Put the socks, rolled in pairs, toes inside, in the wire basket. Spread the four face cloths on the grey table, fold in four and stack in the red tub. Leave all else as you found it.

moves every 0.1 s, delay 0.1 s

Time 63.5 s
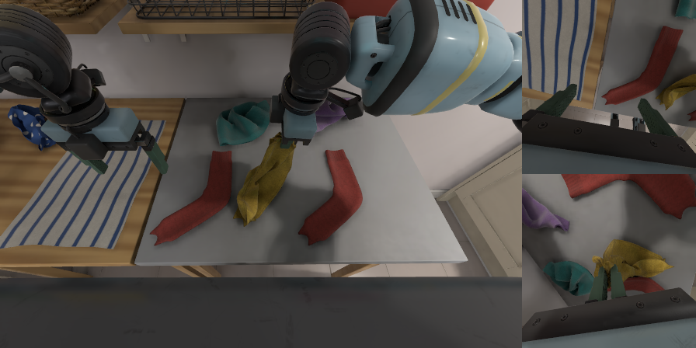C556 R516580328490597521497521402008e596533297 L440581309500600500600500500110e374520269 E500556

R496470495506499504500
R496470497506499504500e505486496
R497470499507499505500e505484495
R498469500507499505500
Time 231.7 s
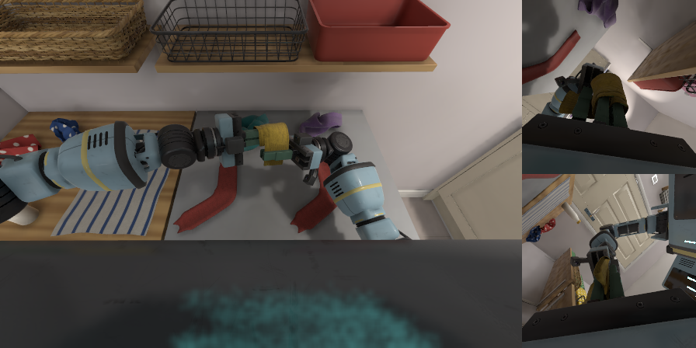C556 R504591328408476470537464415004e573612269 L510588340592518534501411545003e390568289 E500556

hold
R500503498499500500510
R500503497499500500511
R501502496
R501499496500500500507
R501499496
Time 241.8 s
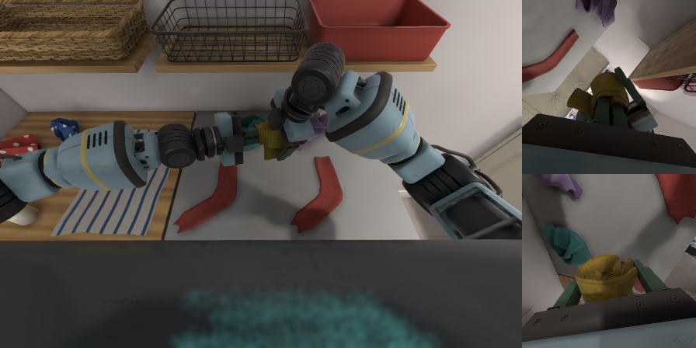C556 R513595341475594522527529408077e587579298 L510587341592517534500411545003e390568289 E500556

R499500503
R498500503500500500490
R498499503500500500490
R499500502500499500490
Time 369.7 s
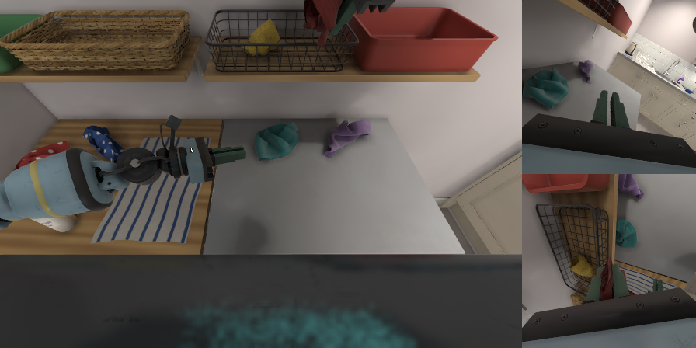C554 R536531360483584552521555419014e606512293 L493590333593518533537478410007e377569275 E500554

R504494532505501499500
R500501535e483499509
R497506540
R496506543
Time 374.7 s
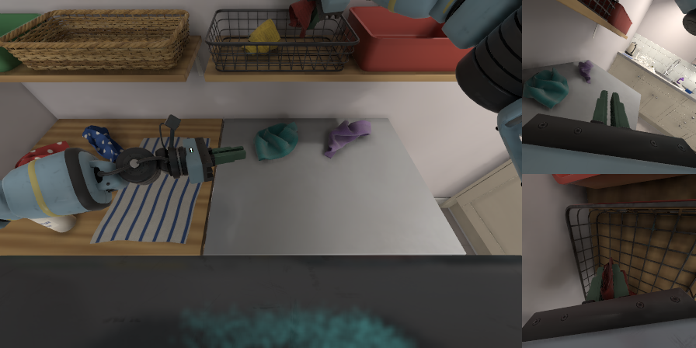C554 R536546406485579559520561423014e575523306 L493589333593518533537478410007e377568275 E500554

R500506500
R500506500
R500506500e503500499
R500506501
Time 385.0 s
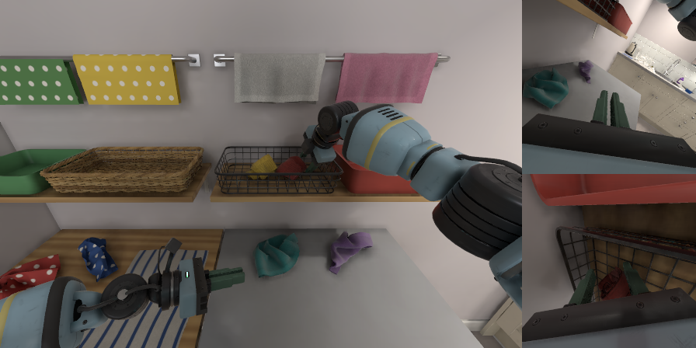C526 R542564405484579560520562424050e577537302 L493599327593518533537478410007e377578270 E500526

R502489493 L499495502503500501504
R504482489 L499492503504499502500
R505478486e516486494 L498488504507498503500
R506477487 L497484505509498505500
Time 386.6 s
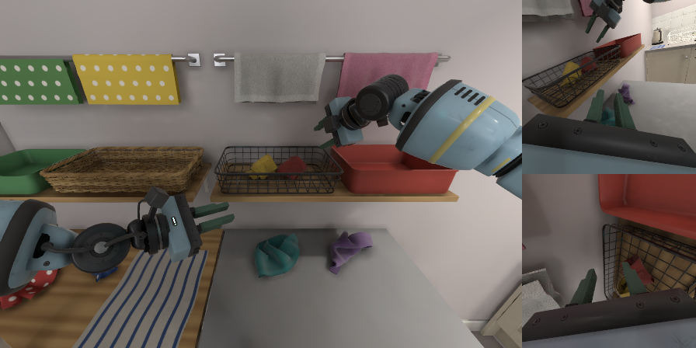C526 R549539396472556578521583448047e603533292 L486564341580513559546551427019e380527275 E500526

R502489500513494503500 L494477512514496507503e500491496
R502488501513495503500 L494477512514496507500e501493497
R501490501512496503500 L494477513514496506500e501494498
R501489500511496503500 L494476514514496506500e501493498
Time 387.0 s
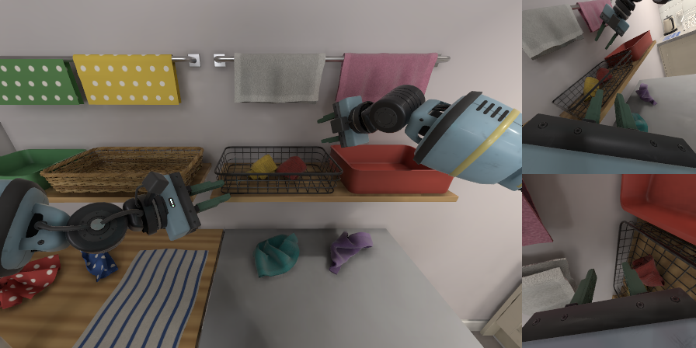C526 R550534396463538585521592468047e611537289 L483554347575507566544569443022e380523273 E500526

R501489501510495503497 L494476514514497507503e502494499
R501488502511495503500 L494476514515497507500
R501490503512496503500 L493476515515496507500
R501490503512496503500 L493477516515496506500
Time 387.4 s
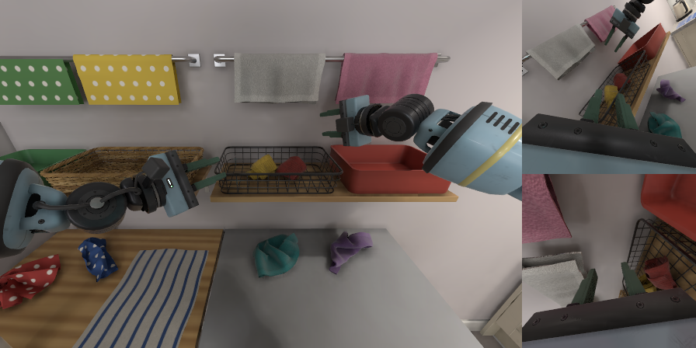C526 R550529397456521587519597486044e614540287 L481543353571499570538584462025e381520273 E500526

R501488503512495504500 L494477516515496506500
R500489503512495504500 L495479517514496507500
R500489504512495503500 L496479518514496507504
R500489503511495502500 L496482517513497506500
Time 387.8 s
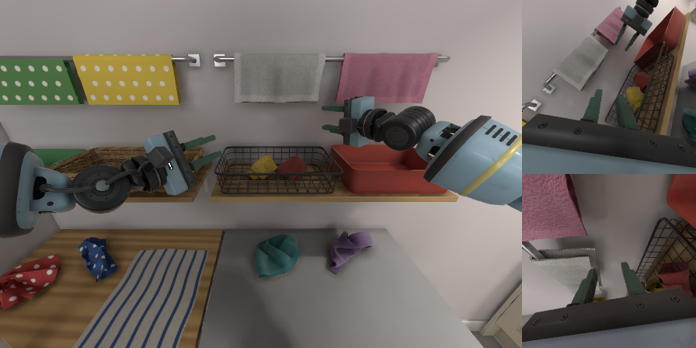C526 R551524398450502586514599505044e615544287 L478533360567490573531594485025e383518274 E500526

R500490503510496503500 L497485517511497505500
R499490503510496503500 L498486518511497505500
R500491504511497502500 L499486520512497505500
R501491504511497502497e491521506 L500487526513496506504e514502514
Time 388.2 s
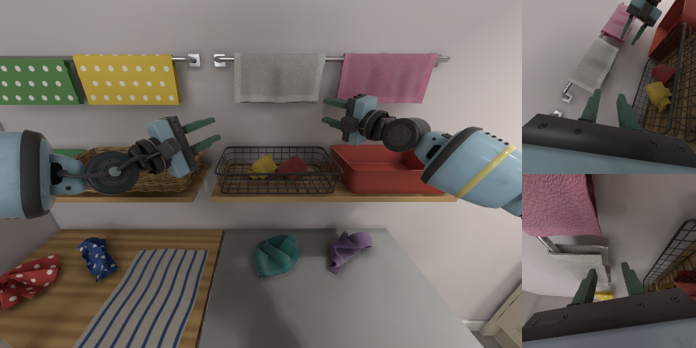C526 R551519400445487582509597522044e614549289 L477525368565482574522597504029e386518277 E500526

R501491504510496503500e477537511 L501486533514496506500e519503518
R502489503510496503500e470541513 L502486537515497506500e522508522
R504495505509497503500 L502486541515496507500e527509524
R502496504508498502500 L503489541513496506504e529509523
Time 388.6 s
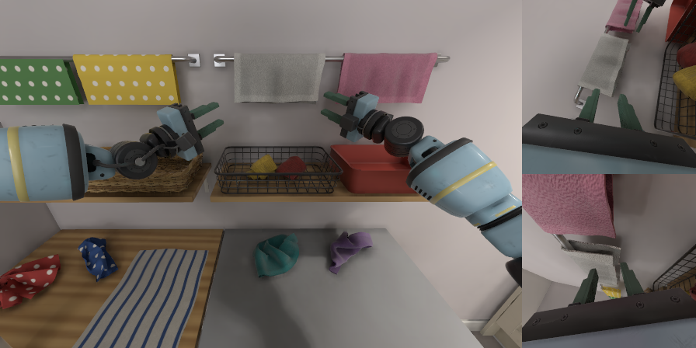C526 R551515401441473576504593537041e605563293 L477519382564472572512596527033e394521285 E500526

R501493501507498501500 L503488538512497505500
R501497501504498501500 L502492530510497504500
R500497500503499501500 L501494521507498503500
R499499500 L501496512504499502500
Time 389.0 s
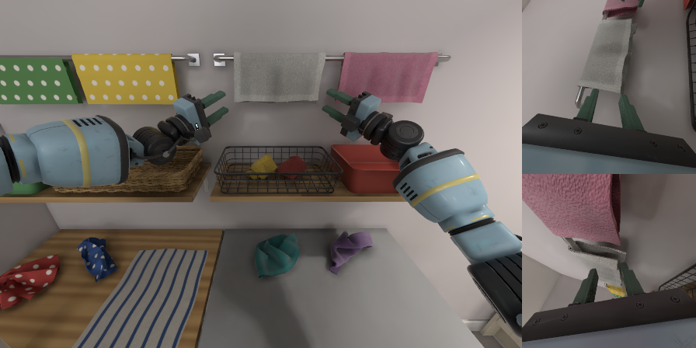C526 R552513402439465571501589545041e597568295 L479514398563464569503590544037e407525294 E500526

R499500500501500500500 L500499505
L500500501500499500503
R500500500
hold
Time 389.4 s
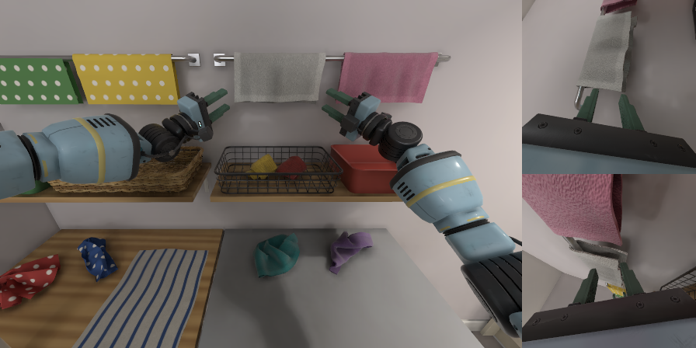C526 R552513402439463570501588547041e596569296 L479513402563463568500588547038e410526295 E500526

hold
hold
R498499503499501501503e494501502 L502500502500500500503
R496497505498502502506e491500503 L504499505500500500506
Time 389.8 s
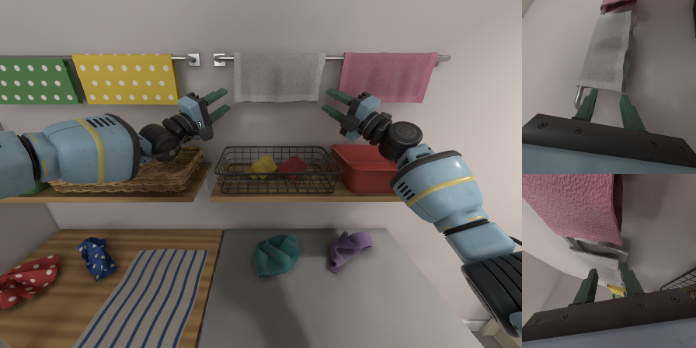C526 R552512402439463570501588547041e596569296 L479513402562463569500588547043e410526295 E500526

R493496508498503503500e491497504 L507499509
R492494510498504504500 L509499511499500499500
R491495511 L510499511
R491494511499501501500 L509497511
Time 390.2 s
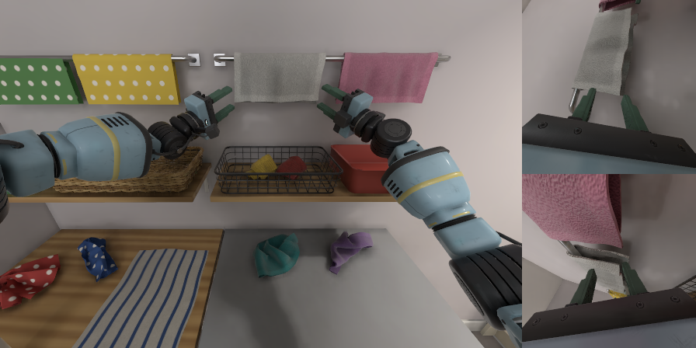C526 R548510406444463574498590544047e592568298 L483513406562463569501588547046e415527297 E500526

R492494511 L509496511
R491495511 L509495510
R493495509 L508494509
R495497506 L505496506
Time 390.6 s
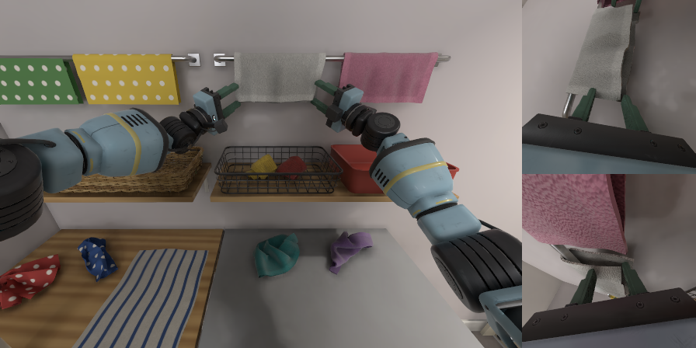C526 R545508411445463574498590544047e585563301 L487511410562463569501588547046e424528300 E500526

R498498503 L503498503
R499500501
hold
hold
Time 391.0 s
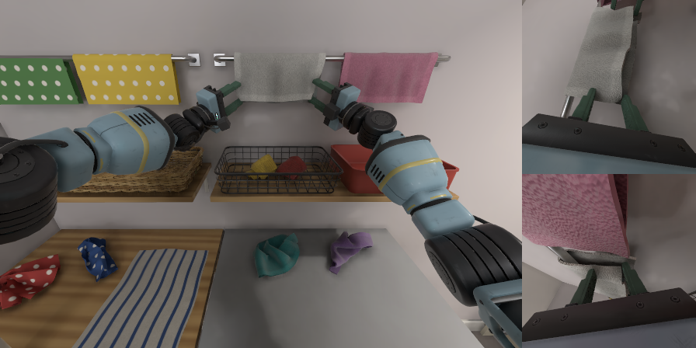C526 R544507412445463575498590544047e582561302 L488510411562463569501588547046e428528301 E500526

hold
hold
hold
hold
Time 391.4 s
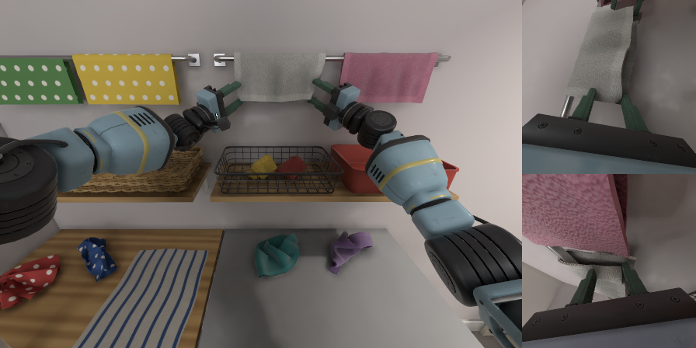C526 R544507412445463575498590544047e582561302 L488510411562463569501588547046e428528301 E500526

hold
R500499500500500500508 L500500500500500500508
R500498499500500500515 L500499499500500501515
R500498499 L500498499
R500498499500500501507 L500497499501500500507
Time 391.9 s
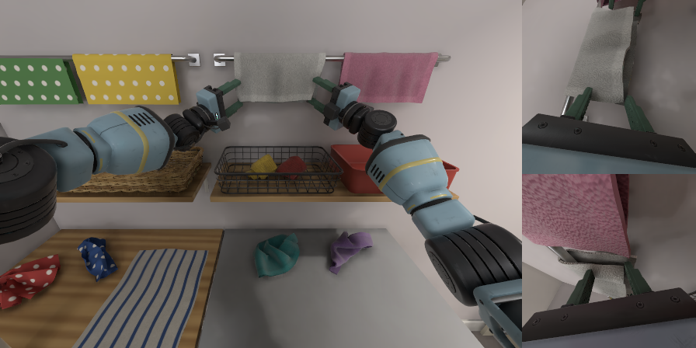C526 R544507412445463575498590543061e583561301 L488510411562463569501588547061e427528301 E500526

R500498499 L500498499
hold
R500499500 L500499500
L500499500
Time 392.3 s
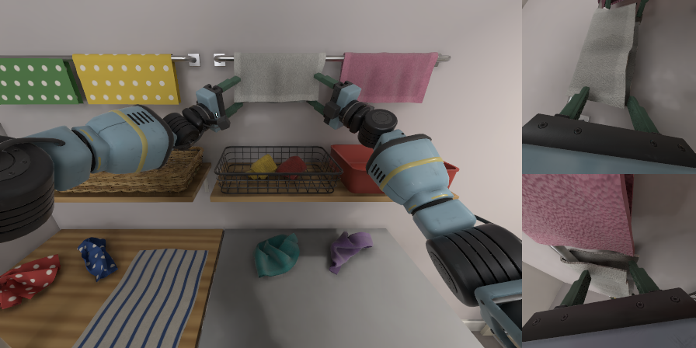C526 R544506412445462575497590543068e583561301 L488509411562463569501588547068e427528301 E500526

hold
hold
hold
hold
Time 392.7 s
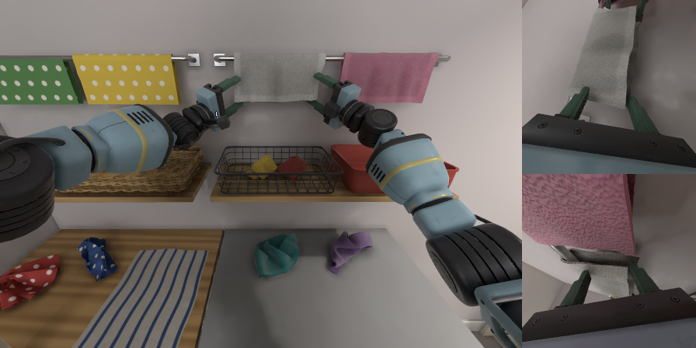C526 R544506412445462575497590543068e583561301 L488509411562463569501588547068e427528301 E500526

hold
hold
hold
hold
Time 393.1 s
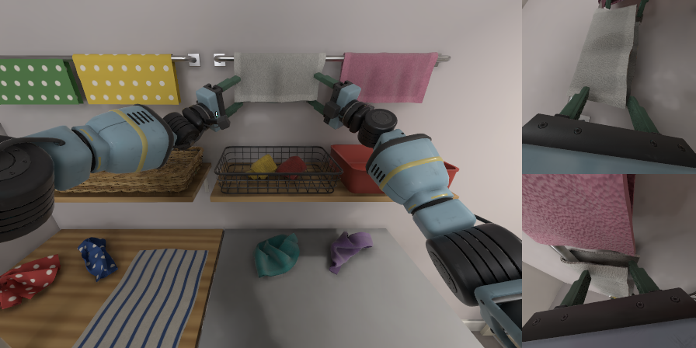C526 R544506412445462575497590543068e583561301 L488509411562463569501588547068e427528301 E500526

hold
hold
hold
hold
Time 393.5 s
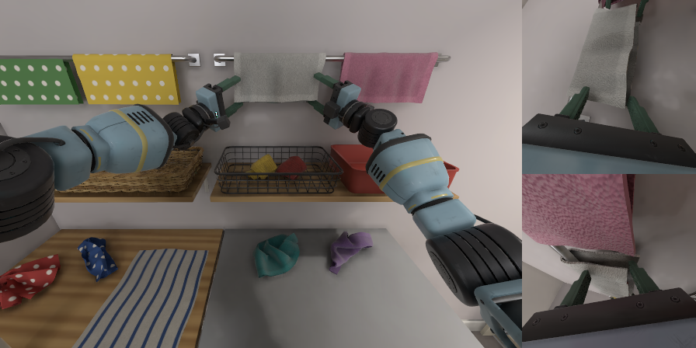C526 R544506412445462575497590543068e583561301 L488509411562463569501588547068e427528301 E500526

hold
hold
hold
hold
hold
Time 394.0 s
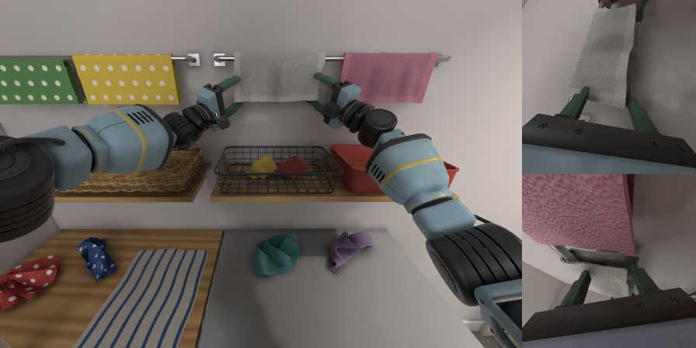C526 R544506412445462575497590543068e583561301 L488509411562463569501588547068e427528301 E500526

R500499499500500500490 L500499499500500500491
R500499499500500500490 L500499499500500500483
R500498499500500500490 L500498499
R500498498500500500490 L500497498500500500490
R500496497500500500490 L500496497
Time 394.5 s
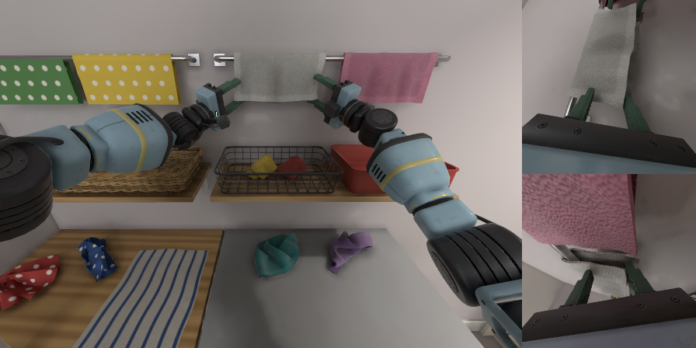C526 R544506411445462575497590543058e583561301 L488508410562463569501588547051e427527300 E500526

R500496497500500500490 L500496497500500501490
R501495497500500500490 L500496497499500500492
R501495497500500499487 L500495497499500500493
R500495497 L500495497
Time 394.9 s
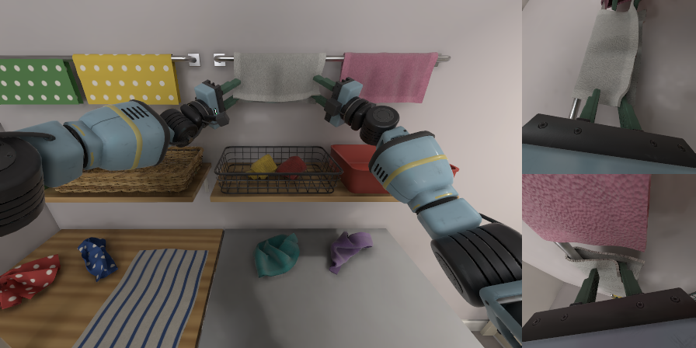C526 R544504410445462575497590543038e585560301 L488506409562463569500588547032e425526300 E500526

R500495497500500500492 L500495497500500500484
R500496497 L500496497
R500496497500500500492 L500496497500499500491
R500496497 L499496497
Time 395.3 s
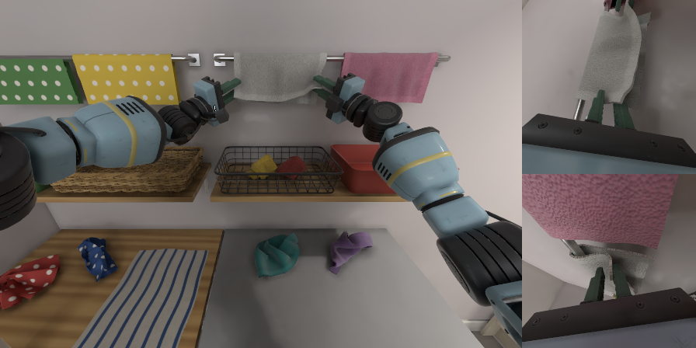C526 R544502409445463575498590543017e587559301 L488504408563463569500589547017e424524299 E500526

R500497498501500500495 L500497498500500500495
R500498499 L500498499
L500499499
hold
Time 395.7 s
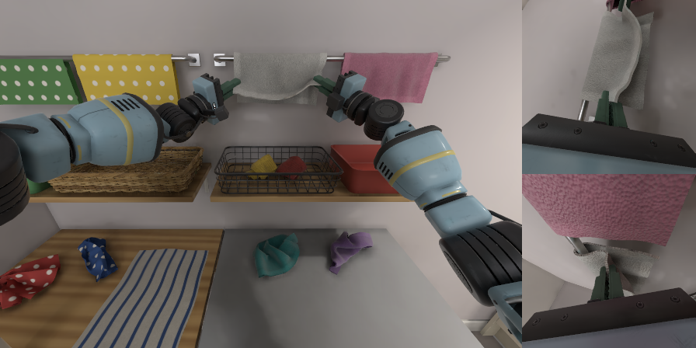C526 R544500408445462574498590544003e587559301 L488503407562463569500589547003e423523298 E500526

hold
R500500499500500500490
hold
hold
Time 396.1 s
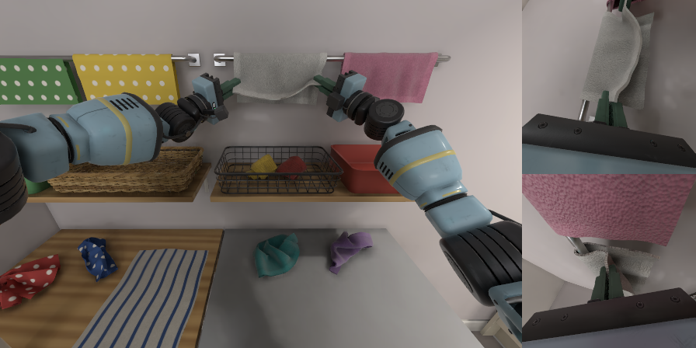C526 R544500407445462574498590544003e587559301 L488503407562463569500589547003e422523298 E500526

hold
hold
R500498497498499500500 L500498498498500500500
R500496494495499499500e518489495 L500496495496500500500
R500494488493499499500e529480491 L500493489493500500500e489483490
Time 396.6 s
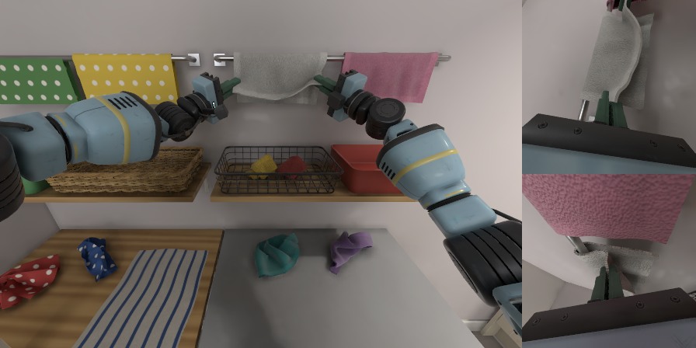C526 R544500406444464575497591542003e588559300 L488502406562465570500589545003e422522298 E500526

R501493483490499499500e535473487 L500491484490500500500
R501492478487498498500e536465484 L500488481487500500500
R501493477485497498500e532464481 L499490479485501501500
R501492475484498499500e525467482 L499488476485501501500
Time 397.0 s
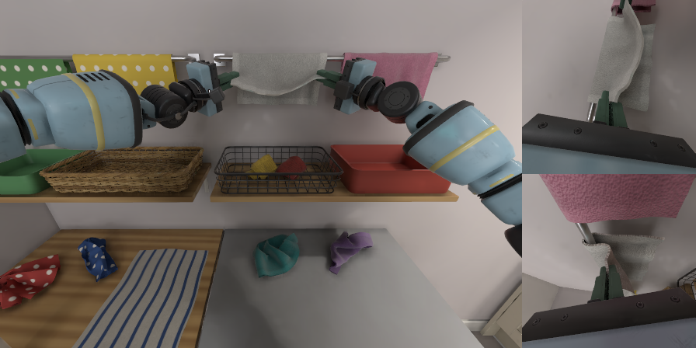C526 R544497399442477578499596527003e602547295 L487498399562477575500596529003e416514292 E500526

R500491473484498499500e519473484 L500488475484500500500
R501491473484498499500 L500488474484500500500
R501491473484498498500 L500489474484500501500
R499489473485499499500 L499488474485500501500
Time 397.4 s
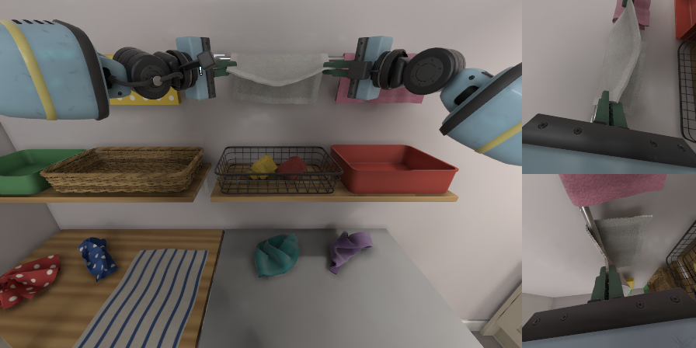C526 R544493387440497580500600504003e612535288 L487493388562495578500600506003e410503283 E500526

R499488473486500500500 L499489473485500500500
R500488471486500500500 L499489471486500500500
R499487469486500500500 L499487469486500500500
R499489469486500500500e503480489 L498488468485500500500
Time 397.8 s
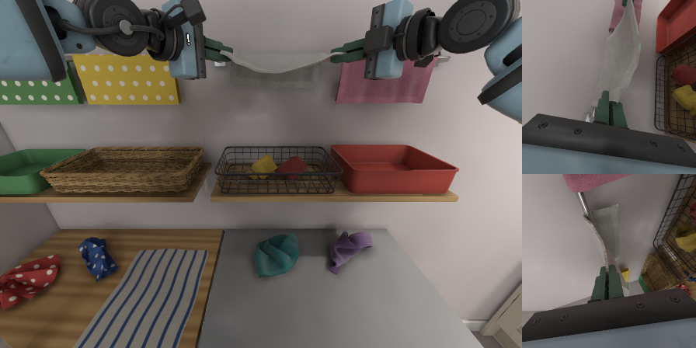C526 R544488374439514578500598482003e615527283 L486488376562513577500599484003e407496274 E500526

R499491470486500500500e502480489 L498491468485501500500e490497489
R499495471486500499500e501484490 L498496470486501500500e489502494
R498498471486500499500e501487492 L497498471487500500500e489503496
R497502470485500500500e501489492 L497502470486500501500e490504497
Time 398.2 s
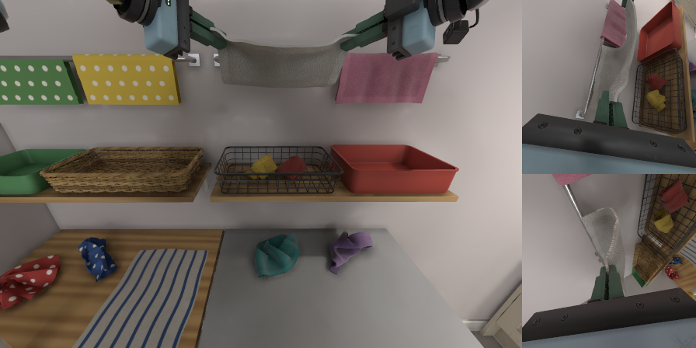C526 R543484361439530574500592462003e616519278 L485485362563529572500593463003e402493268 E500526

R497501468485500500500e501488492 L496501468485500501500e491505498
R497502469486500500500e500489493 L496503468485500500500e492506501
R496501471487500500500 L496502470486500500500e493507502
R497501478490500500500 L497501477489500500500e496504502
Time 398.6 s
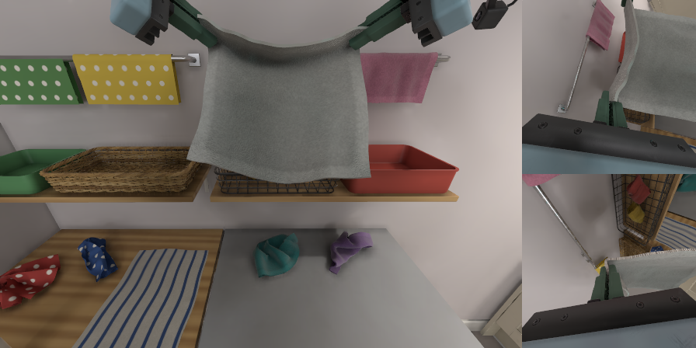C526 R542485347439545565499582443003e616514275 L483485348562544564499583444003e398495267 E500526

R498502486493500500500 L498502486492500500500e498503502
R499500493496499500500 L500500493
hold
hold
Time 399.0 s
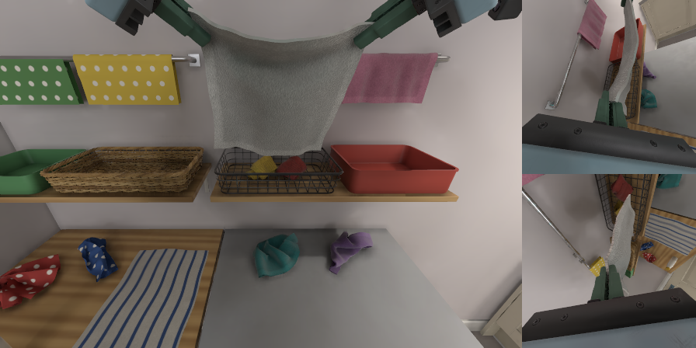C526 R541486341439551561500577436003e616512273 L483486342562550560499577436003e396497268 E500526

hold
hold
hold
R500500500 L500500500
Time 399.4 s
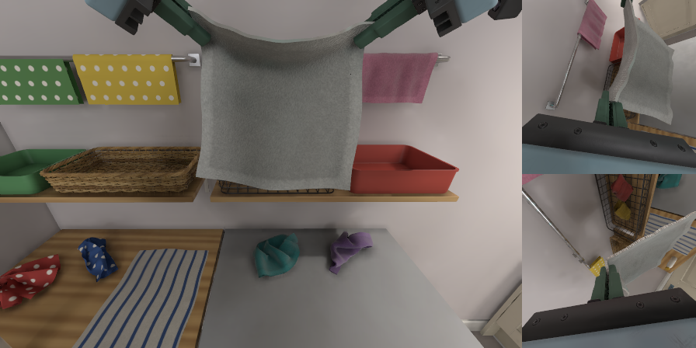C526 R541485341439551561500577436003e616512273 L483486342562550560499577436003e396497268 E500526

hold
hold
B500498500
B500496500
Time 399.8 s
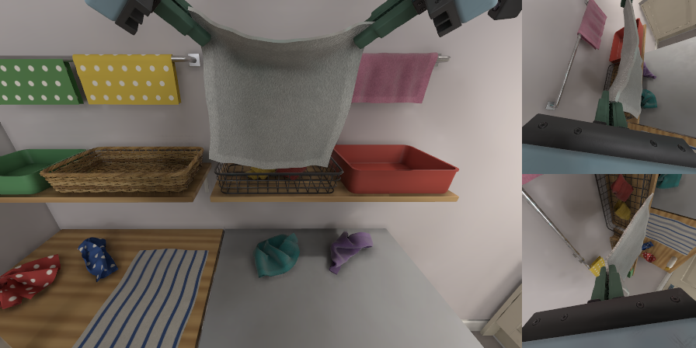C526 R541485341439551561500577436003e616512273 L483486342562550560499577436003e396497268 E500526

B499493500
B499489500
B499486500
B498483500
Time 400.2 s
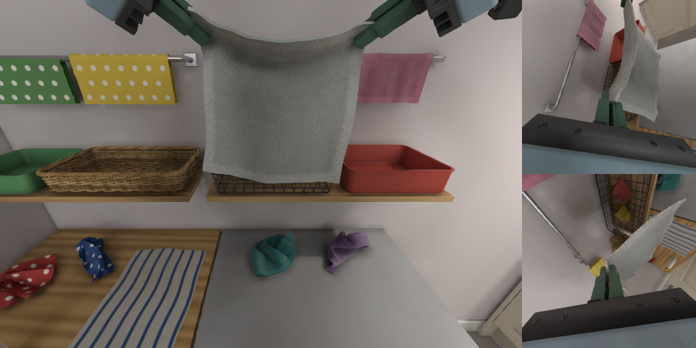C526 R541485341439551561500577436003e616512273 L483486342562550560499577436003e396497268 E500526

B498480500
B498477500
B498475500
B497473499
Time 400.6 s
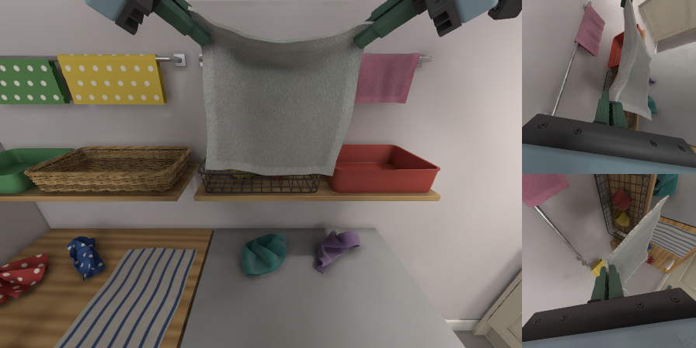C526 R541485341439551561500577436003e615512273 L483486342562550560499577436003e395497268 E500526

B497471499
B497469500
B497467500
B497466500
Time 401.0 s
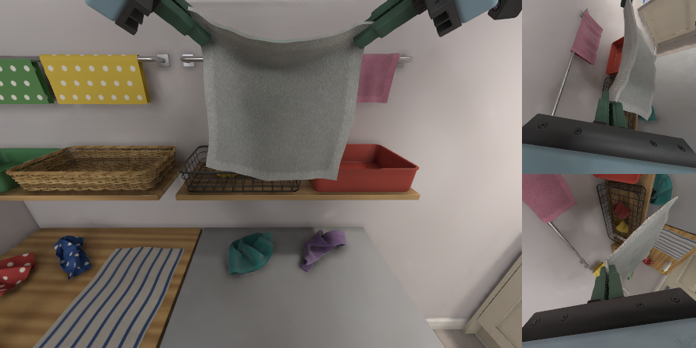C526 R541485341439551561500577436003e614512273 L483486342562550560499577436003e395497268 E500526

B497464500
B497463500
B496462499
B496462499
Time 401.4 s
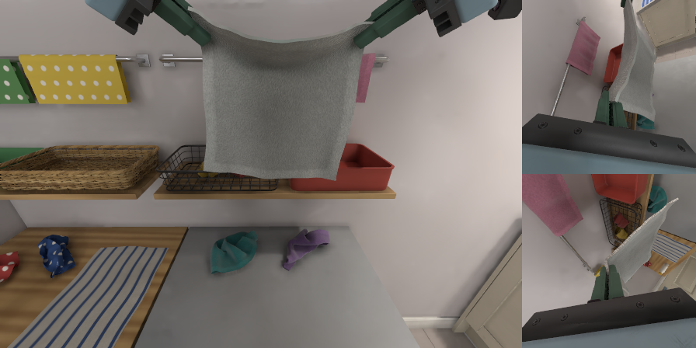C526 R541485341439551561500577436003e614512273 L483486342562550560499577436003e394497268 E500526

B496462500
B497462500
B497461500
B497462500
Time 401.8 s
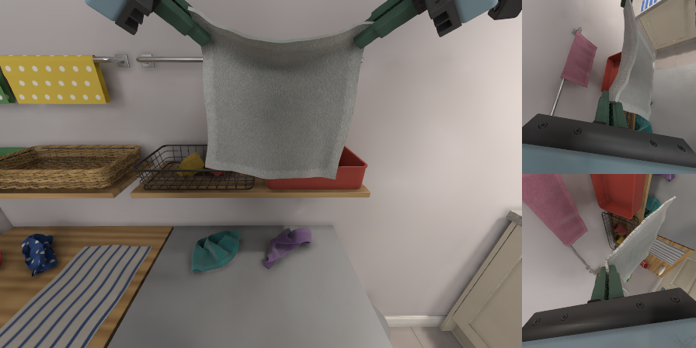C526 R541485341439551561500577436003e614512274 L483486342562550560499577436003e394497268 E500526

B496463500
B496464499
B497465499
B497467500
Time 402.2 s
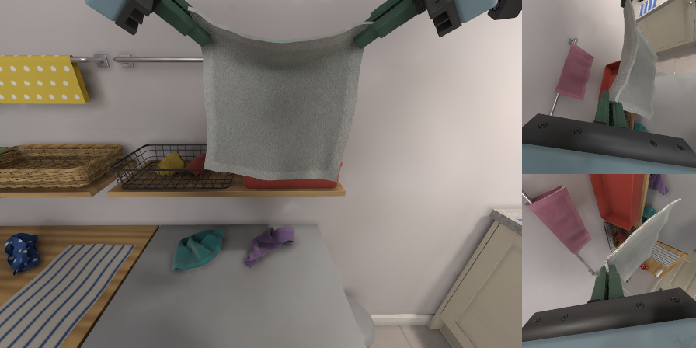C526 R541485341439551561500577436003e614512274 L483486342562550560499577436003e394497268 E500526

B497469500
B497471500
B498472500
B498475500
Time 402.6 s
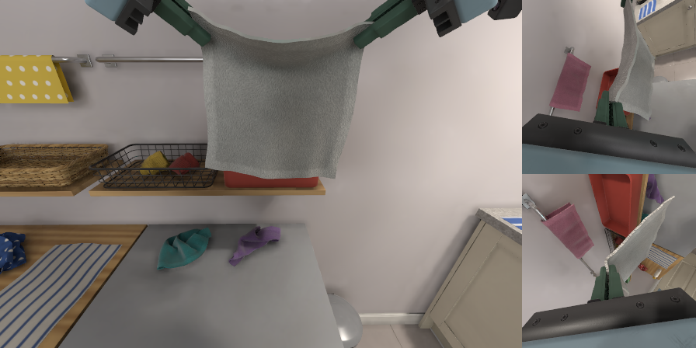C526 R541486341439551561500577436003e615512273 L483486342562550560499577436003e395497268 E500526

B498478500
B498481500
B498483500
B499486500
